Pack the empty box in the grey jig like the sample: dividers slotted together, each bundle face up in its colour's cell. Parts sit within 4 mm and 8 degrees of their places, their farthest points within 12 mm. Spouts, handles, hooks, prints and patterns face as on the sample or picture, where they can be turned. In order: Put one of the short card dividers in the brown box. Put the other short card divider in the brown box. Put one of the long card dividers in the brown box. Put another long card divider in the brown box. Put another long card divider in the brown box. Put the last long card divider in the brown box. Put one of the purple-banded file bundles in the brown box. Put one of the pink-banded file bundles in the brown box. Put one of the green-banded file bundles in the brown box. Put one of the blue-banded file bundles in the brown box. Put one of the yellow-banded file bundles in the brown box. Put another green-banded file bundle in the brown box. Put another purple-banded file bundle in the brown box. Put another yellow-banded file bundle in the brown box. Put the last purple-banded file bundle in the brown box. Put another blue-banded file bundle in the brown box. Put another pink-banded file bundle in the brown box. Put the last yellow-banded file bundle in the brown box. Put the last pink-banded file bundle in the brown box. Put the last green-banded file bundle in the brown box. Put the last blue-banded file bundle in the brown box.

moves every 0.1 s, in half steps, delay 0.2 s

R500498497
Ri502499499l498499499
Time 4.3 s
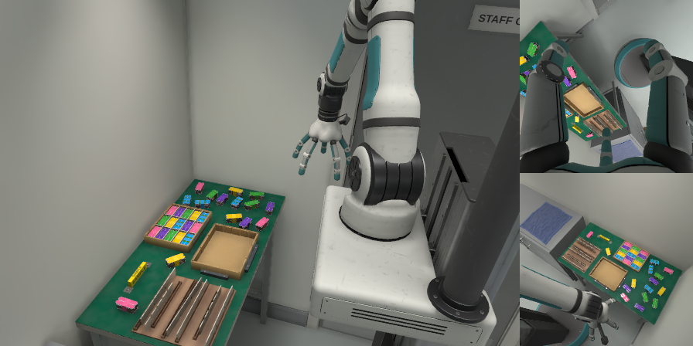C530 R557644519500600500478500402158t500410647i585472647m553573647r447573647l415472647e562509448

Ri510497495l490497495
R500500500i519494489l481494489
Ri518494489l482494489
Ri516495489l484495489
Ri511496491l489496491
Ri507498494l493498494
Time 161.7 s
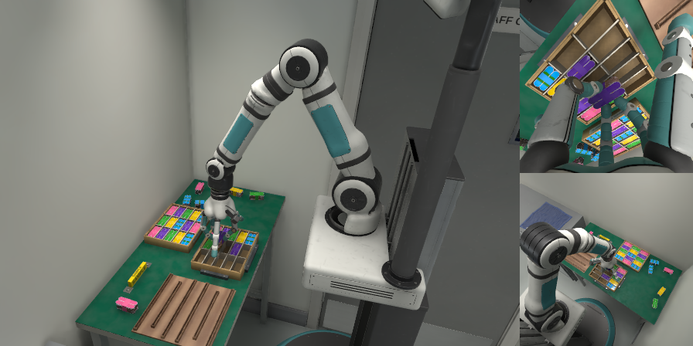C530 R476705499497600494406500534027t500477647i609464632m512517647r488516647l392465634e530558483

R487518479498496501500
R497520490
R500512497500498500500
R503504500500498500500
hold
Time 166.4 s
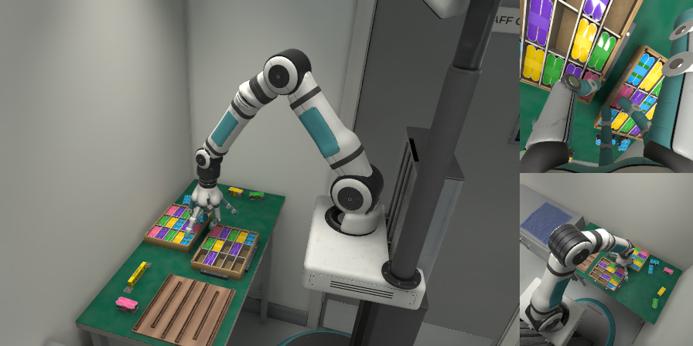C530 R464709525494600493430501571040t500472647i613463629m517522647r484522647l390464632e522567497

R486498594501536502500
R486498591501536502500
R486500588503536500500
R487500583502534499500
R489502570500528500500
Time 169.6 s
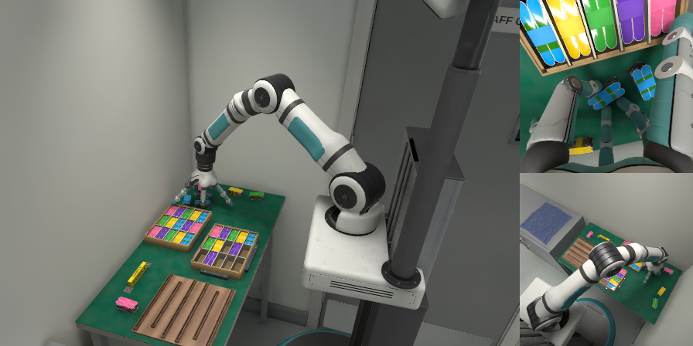C530 R455720570492600499491500600033t500477647i611464631m514520647r486520647l388464630e516590519

Rt500500499m497495500r502497500
Rt500502499i501499499m499498499r501498499l501500501
Rl503501502
R502496499t500503499i499500500l504501503
R502482499r500499499l503501503
R502466499
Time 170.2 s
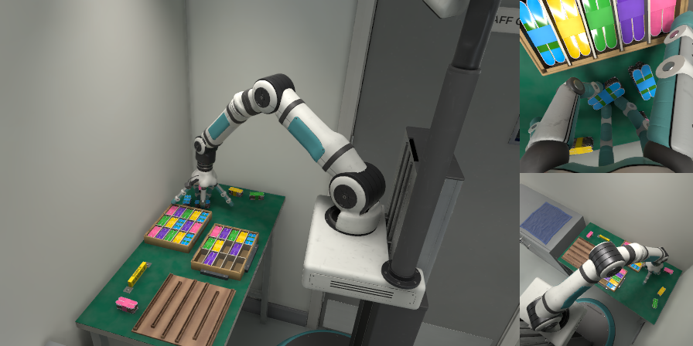C530 R455720570492600499491500600027t500478647i611464631m513517647r487517647l389464630e516590519

R503454497i498501502l502501502
R505448493
R507452486500494500500
R509462479500486500500
R512474468500482500500
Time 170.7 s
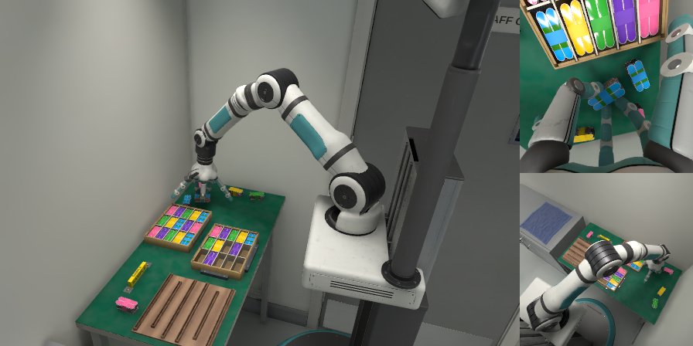C530 R456711570492600499491500600028t500479647i609465633m513518647r487518647l393465634e519584517

R517482459500478500500
R523492444500474500500
R526496433499468498500
R530498427499466498500
R531498426500464500500
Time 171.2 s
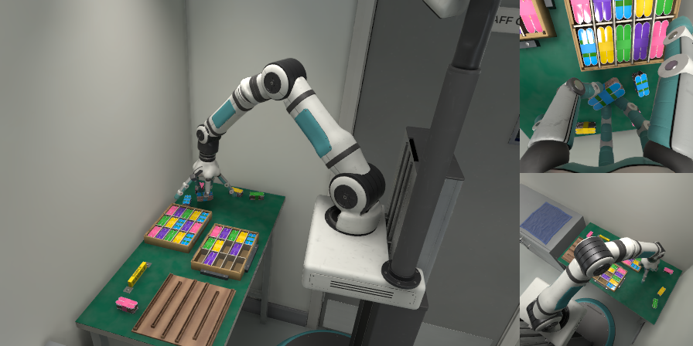C530 R460705560492600498473500596028t500479647i608465634m513518647r487518647l393465634e522575511

R531498426500464500500
R530498424500464500500
R528498426500466500500
R530498427499466498500
R531498426497464500500
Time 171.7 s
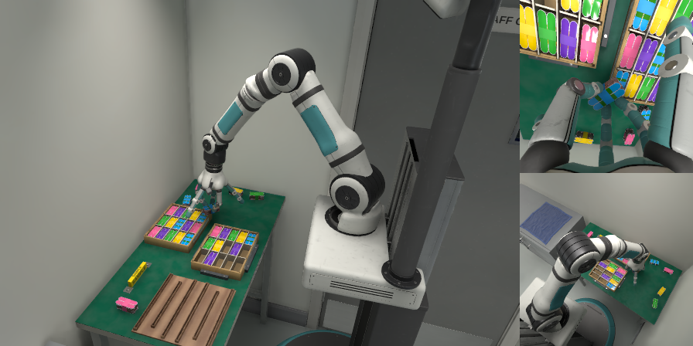C530 R468705540493600496443499582028t500479647i608465634m513518647r487518647l393465634e526567502

R531500426498464501500
R531498426500464500500
R530498427499464498500
R530500430499466498500
R526502435500470500500
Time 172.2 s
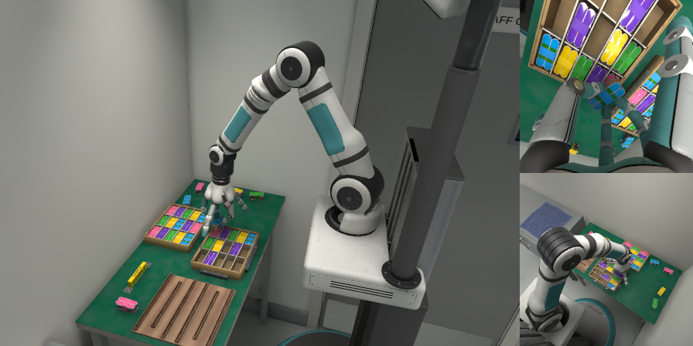C530 R476705520495600494419499558028t500479647i608465634m513518647r487518647l393465634e531560493

R523508446500474500500
R517516459498478501500
R510520475497482500500
R507520489499488498500
R503512497500494500500
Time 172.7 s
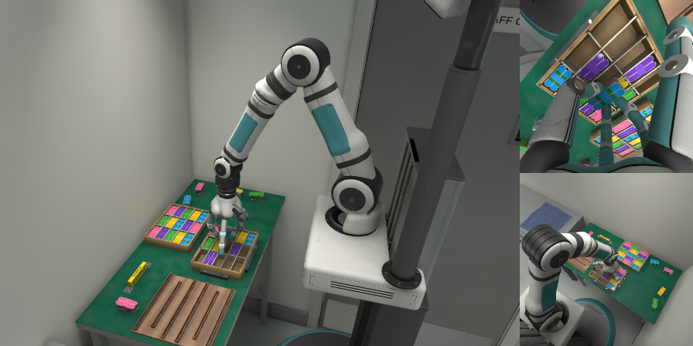C530 R482707504497600493406499534028t500479647i608465634m513518647r487518647l393465634e532558486

hold
hold
hold
hold
hold
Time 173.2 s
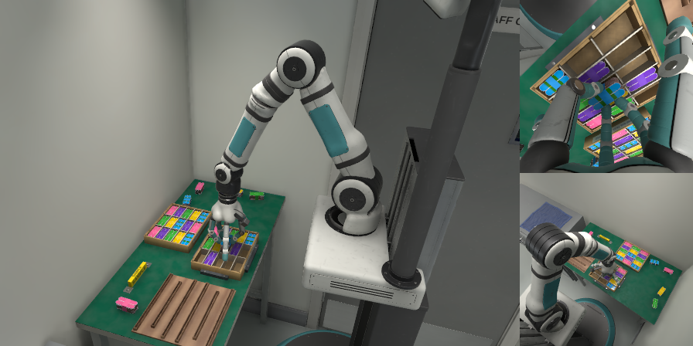C530 R483710502498600493404500528028t500479647i608465634m513518647r487518647l393465634e530559487

R501498502
R503500503
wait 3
R501502502496498498500
R498506501495496497500
R501508502
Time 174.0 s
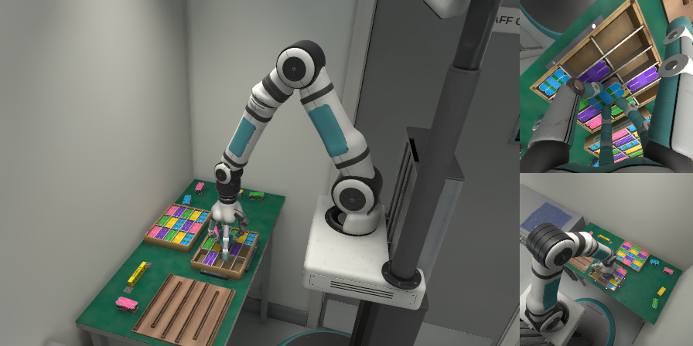C530 R483711503498600492404500528028t500479647i608465634m513518647r487518647l393465634e530559487

R503508500
R503510500
R501514502
R501514502
R501510502
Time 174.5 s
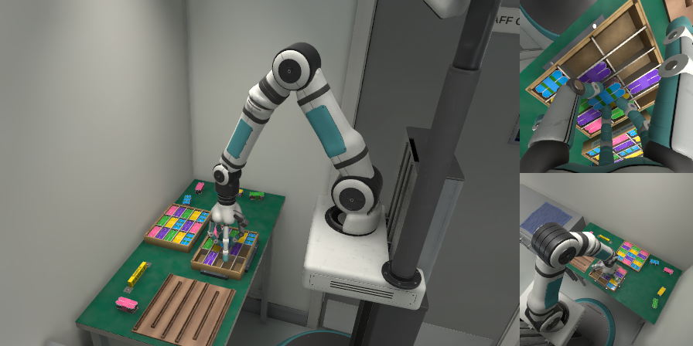C530 R483713503500600490404502527028t500479647i608465634m513518647r487518647l393465634e527561488

hold
hold
R502502499
hold
hold
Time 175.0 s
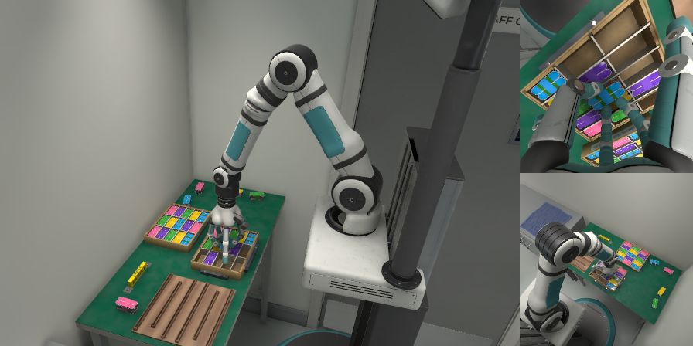C530 R483715503499600490404502527027t500478647i608465634m513518647r488517646l393465634e525562489

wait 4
Rm500499500r500500501
Rt500501500r500500501
Rt500499500m500501500r500501500
R503500500r500500499
Rt500499500m501501500r499500499
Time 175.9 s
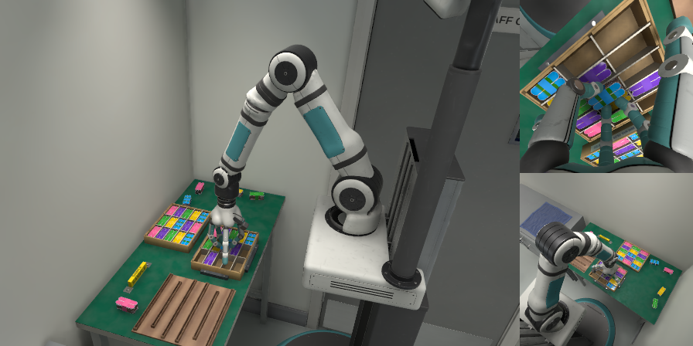C530 R483716503499600490404502527028t500478647i608465634m513518647r487518647l393465634e525563489

Rt500499500m501501500r499501500
Rt500497500m502502500r498502500
Ri502499498l498499498
Rt500499499i504499497l496499497
Ri504499497l496498496
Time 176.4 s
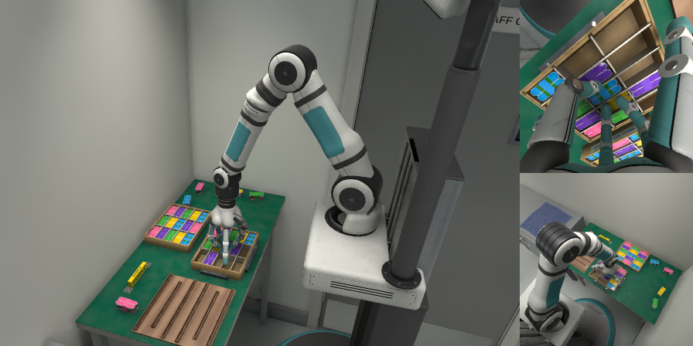C530 R483716503499600490404502527033t500475647i608465634m514520647r486519646l393465634e525563489

Ri503499497l497499497
R500488500500498500500
R497474497500494500500t500498500m501501499r499502500
R490470488500488500500i504499496m501502499l498499498
R480474480500482500500t500498500i504499496m501502500
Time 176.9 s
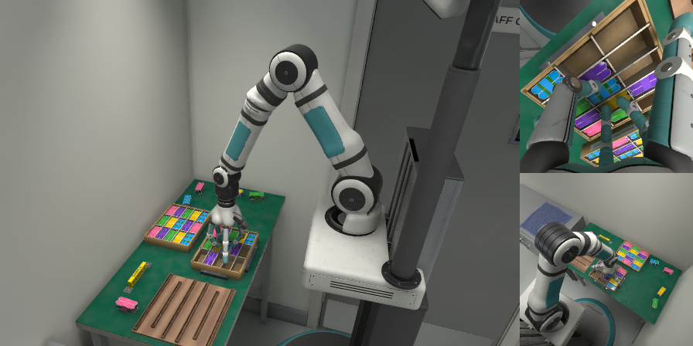C530 R482714503500600490403502525035t500475646i610464632m515521647r485520646l391465633e526562489

R468482469500476500500
R458490460503474500500l496499496
R448496452503470500500
R444498447501466502500l497499498
R443498446501464502500l495499496
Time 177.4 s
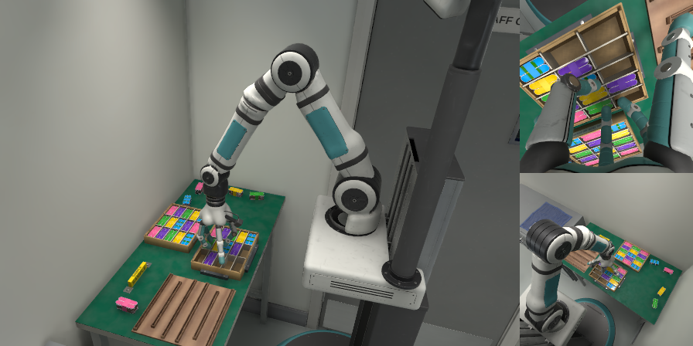C530 R474709495502600492400502506039t500472646i610465632m516522647r484522646l392465633e526561484

R443498446501464502500l496499496
R443498446501464502500
R443498449501464502500
R443498449501464502500
R443498446503464503500
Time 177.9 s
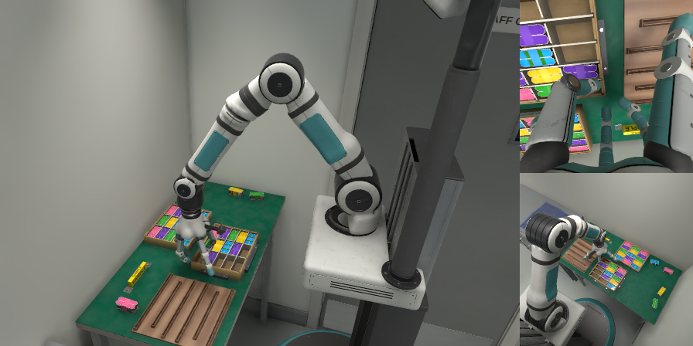C530 R458709480504600495404502472039t500473646i610465632m516522647r484522646l388464630e518565476

R443498446501464504500
R444498447500464503500
R443498449501464502500
R442498447503464503500
R444498447500464503500
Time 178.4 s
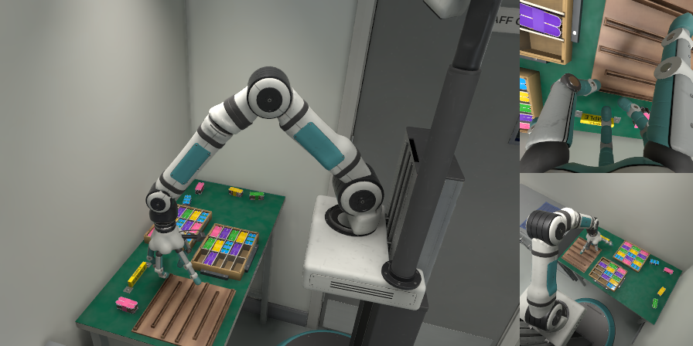C530 R444709466503600497417501444039t500473646i610465632m516522647r484522646l388464629e510571468

R444498447500464503500
R443498449501466504500
R446498449501466504500
R452502457500470503500
R463508466500474503500
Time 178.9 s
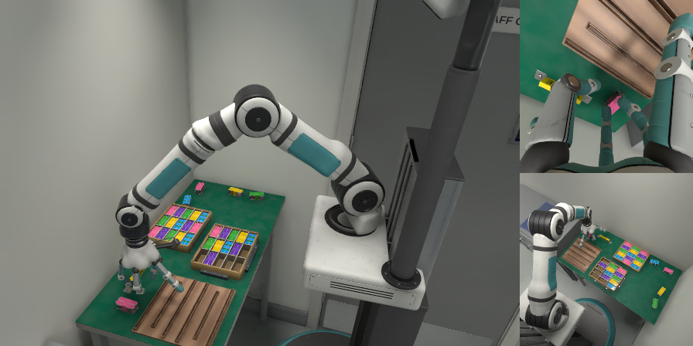C530 R426709450502600500443501418039t500472646i610465632m516522647r484522646l388464629e503579460

R474518475500478503500
R482524482500482503500
R489526491498486501500
R497524497498488501500
R501514502
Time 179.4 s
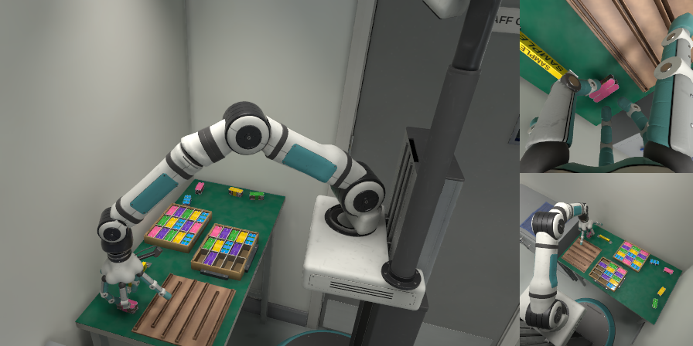C530 R418714442500600501463501407039t500473646i610465632m516522647r484522646l388464629e498588455

hold
hold
hold
R503498500500498500500
R501500502
R498506501
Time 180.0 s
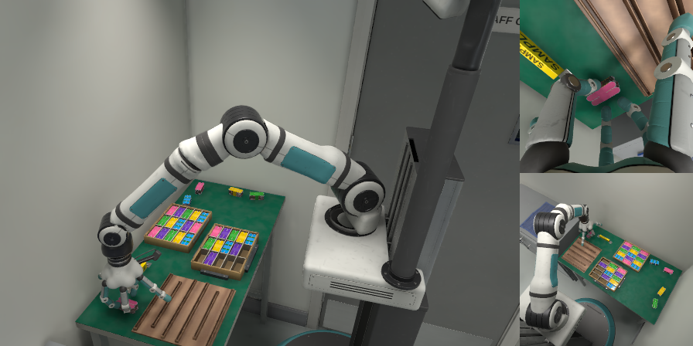C530 R417717442500600500467500406039t500472646i610465632m516522647r484522646l388464629e496590455

R498512501500502500500i503499497m500499500
R501512502t500501499i502499498m499498499l502500502
R503508500t500501500i503499497m500499500l499500500
R503502500t500501500i502499498m499499500l500500501
Ri501499499l501500501
